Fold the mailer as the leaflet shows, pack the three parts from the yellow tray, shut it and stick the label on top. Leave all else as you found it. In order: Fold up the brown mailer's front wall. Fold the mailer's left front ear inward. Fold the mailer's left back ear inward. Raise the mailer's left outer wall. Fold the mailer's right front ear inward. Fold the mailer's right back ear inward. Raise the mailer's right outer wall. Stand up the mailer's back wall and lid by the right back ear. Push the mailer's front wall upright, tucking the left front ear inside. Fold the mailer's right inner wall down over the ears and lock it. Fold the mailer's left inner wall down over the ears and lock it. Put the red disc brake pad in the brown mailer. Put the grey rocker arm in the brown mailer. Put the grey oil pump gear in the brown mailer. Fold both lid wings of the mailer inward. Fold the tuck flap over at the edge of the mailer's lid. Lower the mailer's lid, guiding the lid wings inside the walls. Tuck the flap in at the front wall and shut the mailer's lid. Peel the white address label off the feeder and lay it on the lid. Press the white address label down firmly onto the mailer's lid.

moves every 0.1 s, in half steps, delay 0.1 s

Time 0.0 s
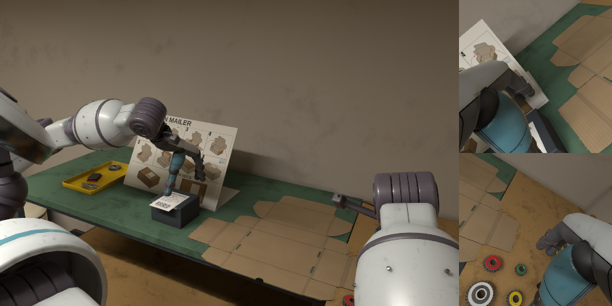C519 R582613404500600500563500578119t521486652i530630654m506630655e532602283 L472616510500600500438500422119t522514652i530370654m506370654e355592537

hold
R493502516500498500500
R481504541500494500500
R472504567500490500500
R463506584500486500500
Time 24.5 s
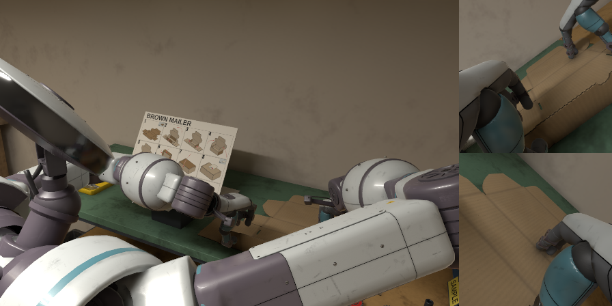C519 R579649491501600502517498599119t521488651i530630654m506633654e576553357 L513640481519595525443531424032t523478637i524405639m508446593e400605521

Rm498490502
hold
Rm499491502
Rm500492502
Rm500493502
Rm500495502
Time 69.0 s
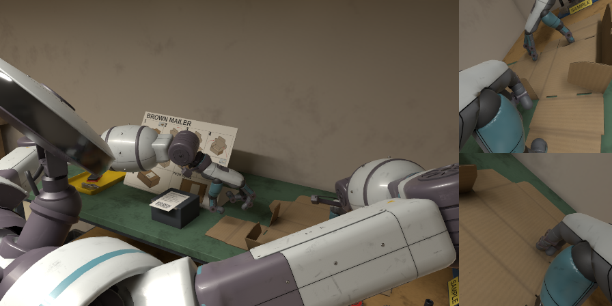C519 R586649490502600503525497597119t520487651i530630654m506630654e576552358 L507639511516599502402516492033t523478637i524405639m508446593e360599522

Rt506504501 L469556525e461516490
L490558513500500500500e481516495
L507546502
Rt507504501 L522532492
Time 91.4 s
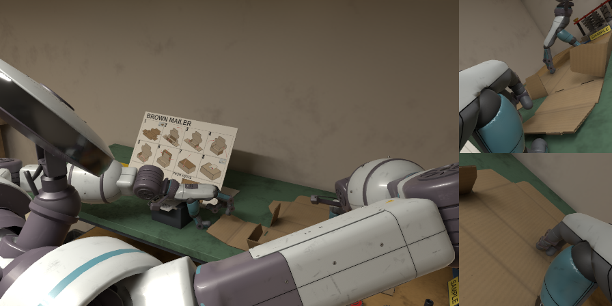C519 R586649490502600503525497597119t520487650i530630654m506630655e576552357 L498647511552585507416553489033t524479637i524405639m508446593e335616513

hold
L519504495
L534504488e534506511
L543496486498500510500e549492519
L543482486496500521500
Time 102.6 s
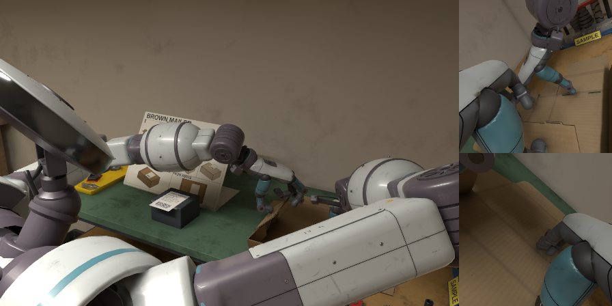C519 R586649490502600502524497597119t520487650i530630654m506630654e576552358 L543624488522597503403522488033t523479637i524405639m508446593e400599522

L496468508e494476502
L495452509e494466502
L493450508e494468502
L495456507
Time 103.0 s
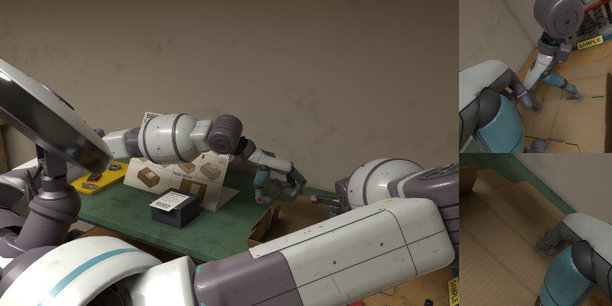C519 R586649490502600502524497597119t520487650i530630654m506630654e576552358 L542617489522597503403523488033t523479637i524405639m508446593e399595522

R497536497 L498468507
R499520498 L501484507
R499498496
R501474486m502493502
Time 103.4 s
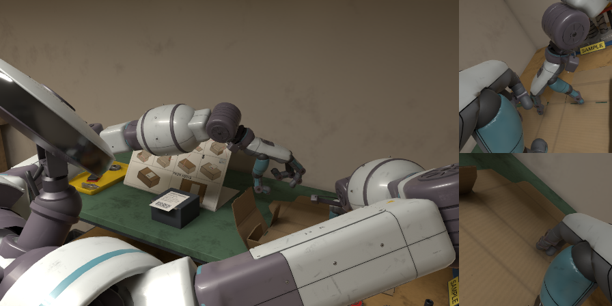C519 R586648490502600502525497597119t524489651i530630654m506630655e576552357 L541609490522597503403522487033t523479637i524405639m508446593e398591522

R507452474t499499501
R513436462t496496501m499503499
R514440453m498506498
R511452460t498498500
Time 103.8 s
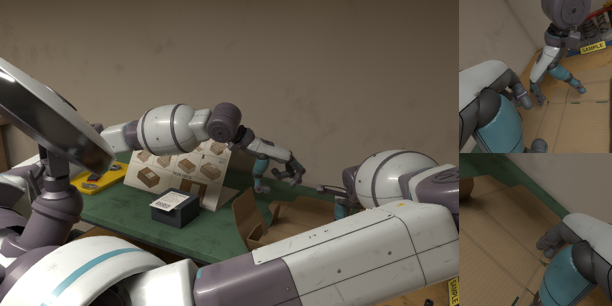C519 R588638484501600501525499597119t523487652i530630654m507626656e576550350 L541609490522597503403522488033t523479637i524405639m508446593e398591522

R510466471
R507482487m500501500
hold
hold
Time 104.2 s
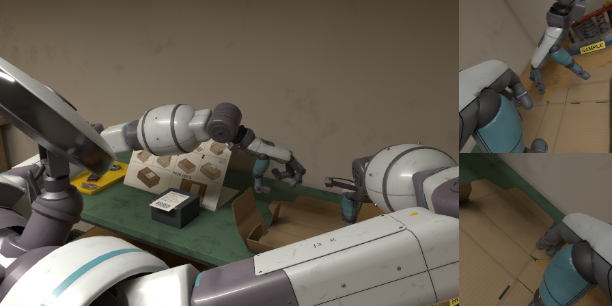C519 R589632479501600501525499597119t522486652i530630654m506630655e576549342 L541610490522597503403522488033t523479637i524405639m508446593e398591522

hold
hold
hold
R500502500 L499498498
L497496497
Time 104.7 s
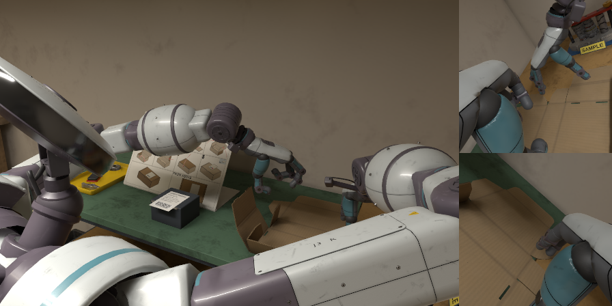C519 R589632479501600501525499597119t522487652i530630654m506630655e576549342 L541610490522597503403522488033t523479637i524405639m508446593e398591522

L497498497
hold
hold
hold
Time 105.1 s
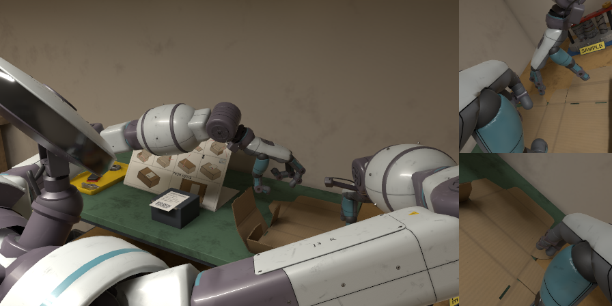C519 R589632479501600501525499597119t522486652i530630654m506630655e576549342 L540609489522597503403522488033t523479637i524405639m508446593e398590522

Li500499501
Lt501505507i500492509m500499512
Lt503517514i502480515m499489535
Lt499527514i503474512m497456555
Lt498526507i506481505m498430545
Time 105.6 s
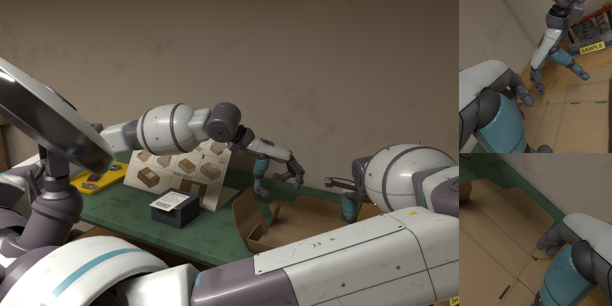C519 R589632479501600501525499597119t522486652i530630654m506630655e576549342 L540609489522597503403522488056t525491649i524388652m507440621e398590522

Lt499516501m499440521
Lt498507499i503494499m500469503
Lt498503499m500489499
hold
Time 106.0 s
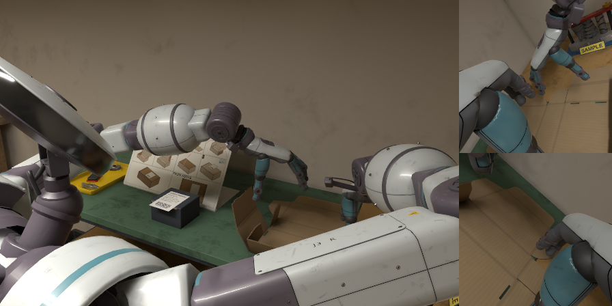C519 R589632479501600501525499597119t522486652i530630654m506630655e576549342 L540609489522598503403522488119t523513652i530372654m506373655e398590522

hold
Rm500499500 Lm500499500
Ri498500500m500486501
Ri495500500m500447484
Ri493500499m501435460
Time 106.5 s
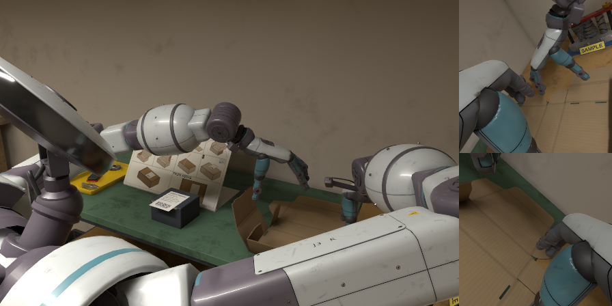C519 R589632479501600501525499597119t522486652i529630654m506626655e576549342 L540609489522597503403522488119t521514652i530371654m506370654e398590522

Ri494500499m503449446
Rm502478461
Rm501494483
Rm500498492
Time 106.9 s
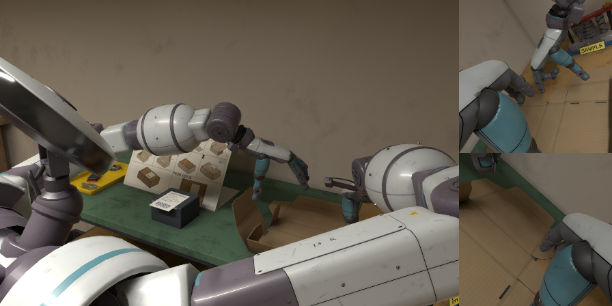C519 R589632479501600501525499597086t522486652i522629653m508556602e576549342 L540609489522597503403522488119t521514652i530371654m506370654e398590522

Rm500499494
hold
hold
hold
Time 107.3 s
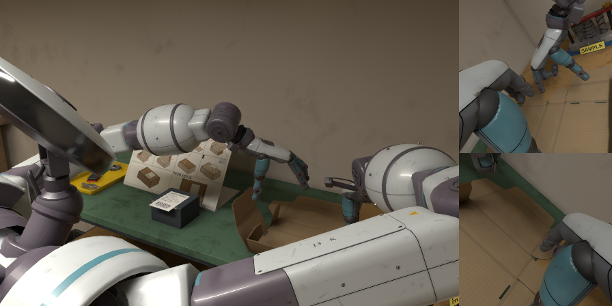C519 R589632479501600501525499597085t522486652i522629653m508554593e576549342 L540609489522597503403522488119t521514652i530371654m506370654e398591522

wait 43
R495496481503500500500t500505501i500495501 L500510500498492501500i500503501m500501500
R488492463507502499500t500509501i500489502 L502520499498484504500t500496501i500507501m500505500
R485490453509502498500t500511501i500487502 L502524496498480507500t500493501i500510501m500508500
R485488453509502498500t499510500i499488501 L501522494498480507500t500491501i500511500m500510500
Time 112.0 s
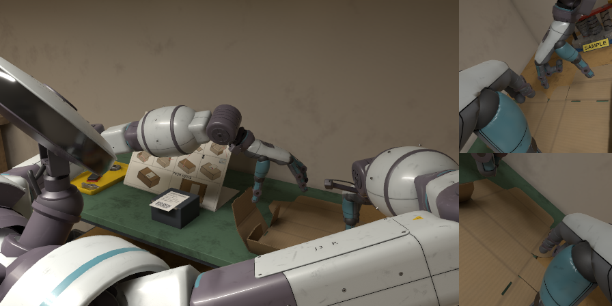C519 R588632475501600503525497597077t522492653i522623654m508554593e576549337 L540612490521598503404521482119t521512652i530375655m506372654e399591522

R486490454509502498500t499510500i500489500 L500524497498480507500t500490500i500510500m500510500
R486490457509502498500t499510500i500489500 L500526500498480507500t500490500i500510500m500510500
R485490456509502498500t500510500i500490494 L500526500498480507500t500490500i500510500m500510500e517492496
R486490454507502499500t500510495i501490488 L500524497498480507500t500490500i500510500m500511500
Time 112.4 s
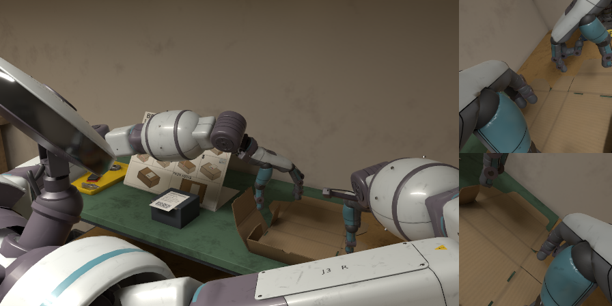C519 R585629466503599510527490596055t521505653i521607655m508554593e576551323 L540617489515599504407516467092t522499653i530389655m506385654e403591521

R486490454507502499500t502511488i501495492 L502524496498480507500t500489500i500510500m500511500
R486492454509502498500t502509485i501497492 L500526497498480507500t500489500i500511500m500511500
R486498454509502498500t502506496i501496497 L500526500498480507500t500489500i500505500m500511500
R485504456509502498500t500500503i502496492 L502524499498480507500t500491500i500505500m500505500
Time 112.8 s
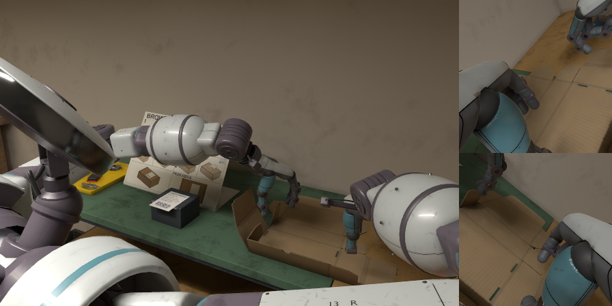C519 R583627456505599516528483594036t523520642i523597644m508554593e575557309 L540622488510599503412510454065t522486653i529402655m506399654e407591520

R486512457509502498500t500500497i500499497 L500526497496480508500t500498500m500504500
R487522459506500498500t500500495i500501499 L500526500498480507500t500498500
R488530463504500499500 L502526499498482507500t500498500i500503500
R490534469504502499500t500500498 L502528499498484507500t500489499i500508499m500504500e521500494
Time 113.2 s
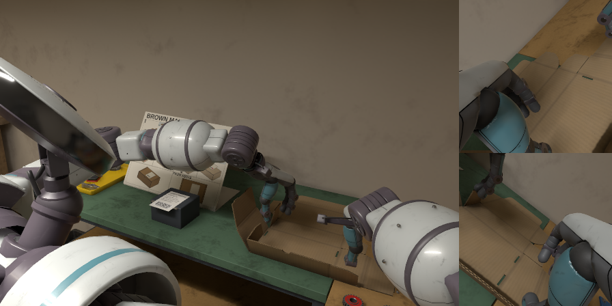C519 R580629447507597522529477593033t524521639i524594638m508554593e573568296 L540627488505600502420505441053t522480653i529407655m506406654e412592519

R491538473504502499500 L500530500498484504500t500498500i500499500m500501500e516502495
R494542479504502499500 L500530500498486504500
R501548494504500499500 L499532498500492503500
R508550509 L500534500500496503500t500502500m500499500
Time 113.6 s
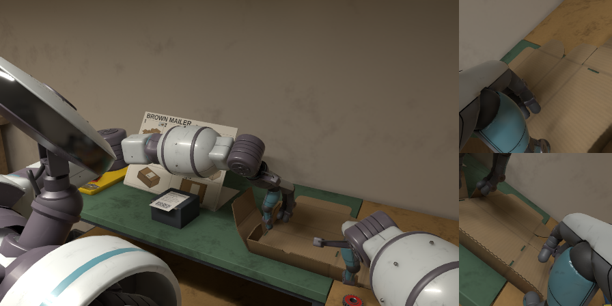C519 R578637441508596525530473592032t524521637i524595639m508554593e571577289 L540634488501600500427501432047t522475653i529408655m506408654e415593518

R513546523e514492533 L501536502
R514536527 L501536502
R508522517 L500530500
R504506505 L497528500
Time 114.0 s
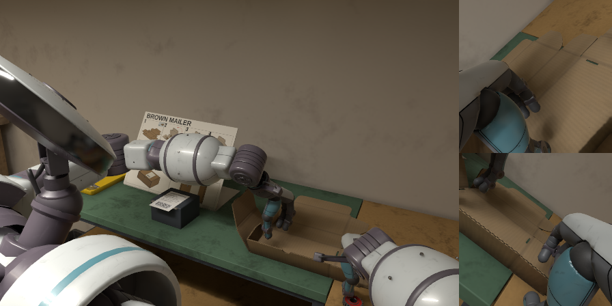C519 R580647445508596526529473592032t524521637i524595639m508554593e574576294 L540641488500600500428500431049t521477653i529407655m506407654e416596518

L499526498
L500524500
L500516500
Le498496501
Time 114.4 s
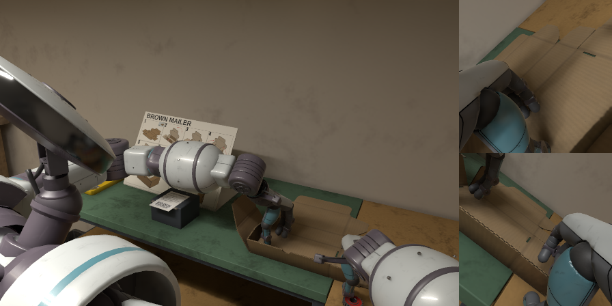C519 R581647446508596526529472591032t524521637i524595639m508554593e574576295 L540647488500600500428500431050t521477653i529407655m506407654e416600517

L500500500
hold
R500500500
hold
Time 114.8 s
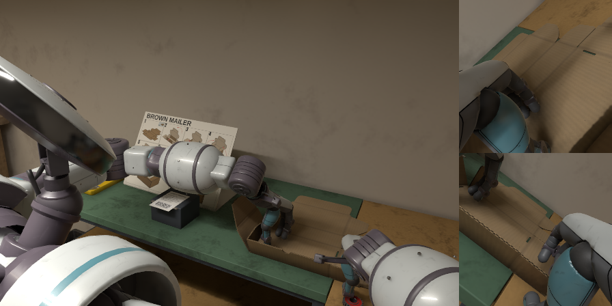C519 R581647446508596527529472591032t524521637i524595639m508554593e574576295 L540647488500600500428500431050t521477653i529407655m506407654e415600518

L500504500
L500508500
L500512500
L500514500
